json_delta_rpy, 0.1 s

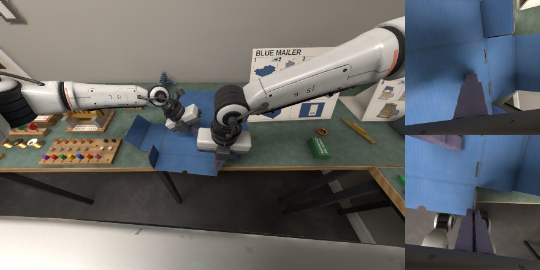R 344 -34 904, 0 0 -100, -4 -100 0, 2. L 474 15 868, -1 -58 -81, -3 -81 58, 0. Base. Head 4 53. Camera 143 5 1332, 60 4 -80, 7 -100 0

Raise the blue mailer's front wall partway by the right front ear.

{"right": {"position": {"x": 5.4, "y": -0.2, "z": 4.1}, "grip": 0.01}}
